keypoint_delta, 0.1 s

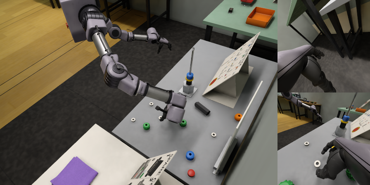R 62 943 695, -39 91 15, 46 5 89, 32, tips 15 14 124, 23 79 125, 5 44 74, -11 40 66, -27 38 59. L 133 1095 1506, 0 100 0, -93 0 -37, 96, tips 15 12 123, 26 -105 124, 5 -106 125, -16 -106 122, -40 -102 103. Base. Camera 1705, -6 73 68, 100 8 0

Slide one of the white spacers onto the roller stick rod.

R495511503503501506497500494t500505500i499495500m500500500r500500500l500500500 L500500500 B500500500
